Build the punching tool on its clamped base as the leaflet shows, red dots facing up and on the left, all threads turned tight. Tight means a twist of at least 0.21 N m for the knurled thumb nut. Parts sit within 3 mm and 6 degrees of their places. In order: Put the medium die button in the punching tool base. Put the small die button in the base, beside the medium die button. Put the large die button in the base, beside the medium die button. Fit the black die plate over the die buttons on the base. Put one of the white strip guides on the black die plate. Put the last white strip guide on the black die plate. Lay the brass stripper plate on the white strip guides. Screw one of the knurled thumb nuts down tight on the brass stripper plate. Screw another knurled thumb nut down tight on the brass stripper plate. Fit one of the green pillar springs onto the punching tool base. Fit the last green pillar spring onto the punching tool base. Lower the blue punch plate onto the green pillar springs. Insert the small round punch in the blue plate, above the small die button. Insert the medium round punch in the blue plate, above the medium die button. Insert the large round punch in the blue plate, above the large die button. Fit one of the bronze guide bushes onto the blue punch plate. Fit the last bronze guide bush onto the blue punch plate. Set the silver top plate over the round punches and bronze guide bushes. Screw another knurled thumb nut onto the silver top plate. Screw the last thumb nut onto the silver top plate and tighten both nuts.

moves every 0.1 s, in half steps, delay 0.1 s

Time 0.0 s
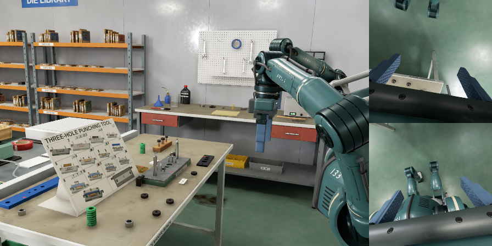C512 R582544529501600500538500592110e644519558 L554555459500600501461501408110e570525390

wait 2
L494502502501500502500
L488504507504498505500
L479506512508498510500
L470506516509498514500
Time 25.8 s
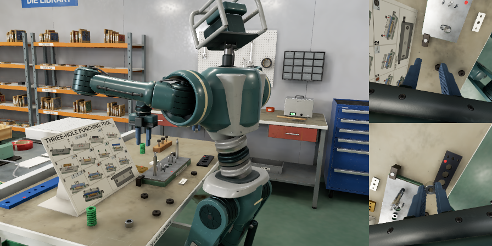C512 R521594667500600500597500526018e594520662 L457589573500600501593501464034e420519508

R566424436 L434460384
R558432444 L434460382
R544448458 L434462382
R530466472 L438464387
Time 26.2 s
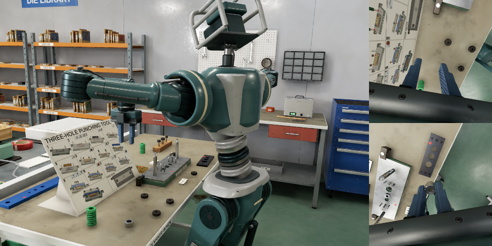C512 R535578654499600500597501526018e610524656 L443580548500600501593501464034e425521475

R516482485 L446468403
R507492495 L458476424
L471484451
L485494478
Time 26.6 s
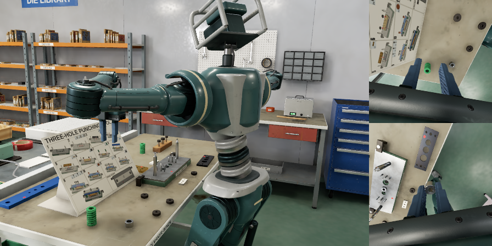C512 R539573649500600499597500526018e613525654 L433573528500600501593501464034e437526453

hold
hold
L500500500
B500499501
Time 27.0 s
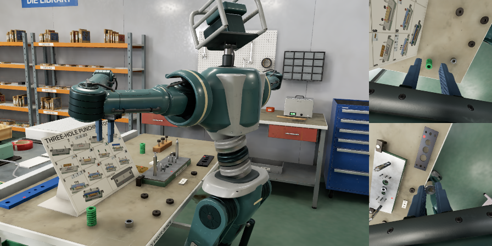C512 R539573650501600499597500526018e613525654 L431573525500600501593501464034e438527451

B500495504
R500500500 B500490509
B501484515
B501479519
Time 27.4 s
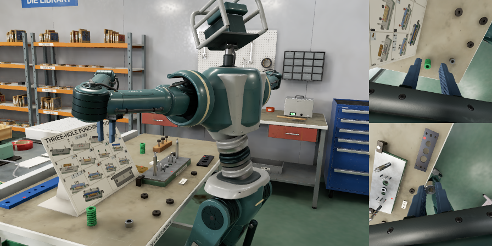C512 R538573651501600499596500527018e613525656 L433573525500600501594501466034e441527451

B502474523
B502471526
B503468529
B503465532
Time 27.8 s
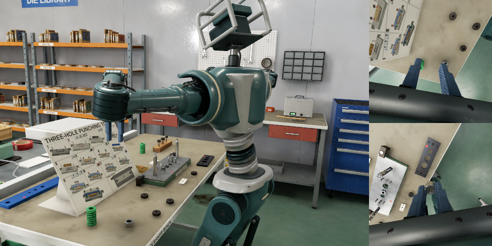C512 R537573660501600499594500534018e611525669 L440573527499600501596501473034e452527453

B503463533
B503462535
B503463534
B503464534
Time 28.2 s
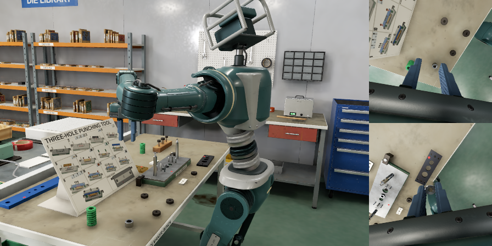C512 R534573671501600499590500543018e607525687 L451572529499600500598501482034e470527457

B502465532
B502467530
B502470527
B502474523
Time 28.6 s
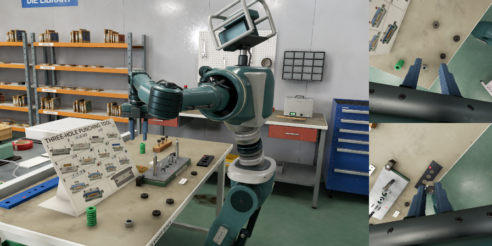C512 R530573682501600499586500551018e601525705 L460572533499600500600501491034e486527462

B502479519
B501484515
B500489511
B500494506
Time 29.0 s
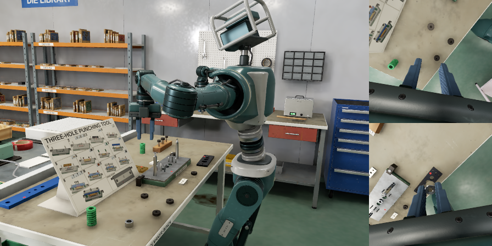C512 R527573688501600499583500556018e596525715 L466572535499600500600501497034e496527467

hold
hold
hold
hold
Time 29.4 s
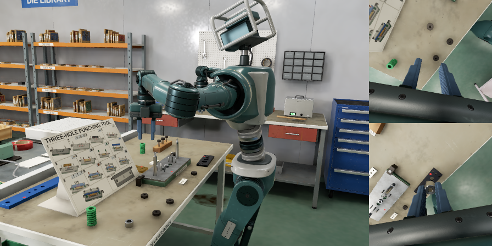C512 R527573688501600499583500556018e595525717 L466573535499600500600501497034e498527467

hold
hold
R499502496 L499504496500500500513
R488510481500506500500 L496520484500502500500
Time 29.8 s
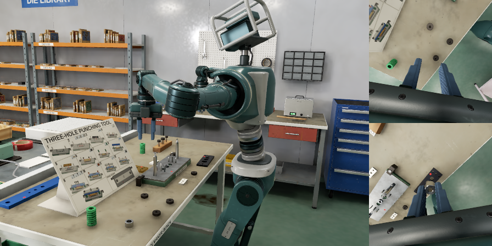C512 R527573688501600499583500556018e595525717 L466573535499600500600501497034e498527467

R477520462500514500500 L492542467
R461530438500522500500 L486568446500504500500
R448540419501528502500 L481588428500506500500
R441546407501532502500e376456496 L479602418500506500500
